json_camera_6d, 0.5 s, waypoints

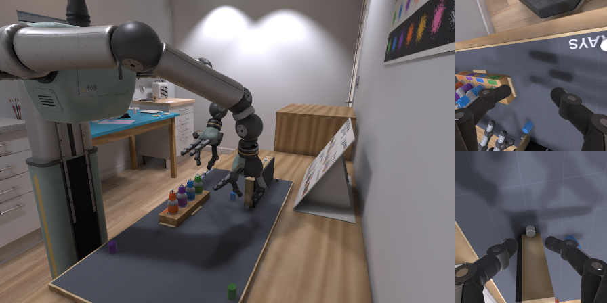R 62 138 825, 1 89 46, -90 -20 40, 31, tips 0 -25 145, 23 101 131, 0 24 146, -23 99 132. L -91 49 1019, -23 95 -21, 57 31 76, 45, tips 0 32 145, 23 -103 129, 0 -31 146, -23 -103 129. Base. Camera 440, 2 -96 -29
{"right": {"position": [0.062, 0.138, 0.825], "rotation": [-0.445, 0.420, -0.791, -0.896, -0.199, 0.398], "gripper": 0.031, "thumb": [0.000, -0.025, 0.145], "index": [0.023, 0.101, 0.131], "middle": [0.000, 0.024, 0.146], "ring": [-0.023, 0.099, 0.132]}, "left": {"position": [-0.091, 0.049, 1.019], "rotation": [-0.792, -0.055, 0.609, 0.567, 0.306, 0.765], "gripper": 0.045, "thumb": [0.000, 0.032, 0.145], "index": [0.023, -0.103, 0.129], "middle": [0.000, -0.031, 0.146], "ring": [-0.023, -0.103, 0.129]}, "base": [0.000, 0.000, 0.000]}

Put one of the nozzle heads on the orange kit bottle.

{"right": {"position": [0.061, 0.138, 0.824], "rotation": [-0.450, 0.420, -0.788, -0.893, -0.197, 0.405], "gripper": 0.031, "thumb": [0.000, -0.025, 0.144], "index": [0.023, 0.103, 0.129], "middle": [0.000, 0.024, 0.146], "ring": [-0.023, 0.103, 0.128]}, "left": {"position": [-0.095, 0.039, 1.072], "rotation": [0.016, -0.161, 0.987, 0.992, 0.125, 0.004], "gripper": 0.046, "thumb": [0.000, 0.032, 0.145], "index": [0.023, -0.103, 0.129], "middle": [0.000, -0.031, 0.146], "ring": [-0.023, -0.102, 0.130]}, "base": [0.000, 0.000, 0.000]}
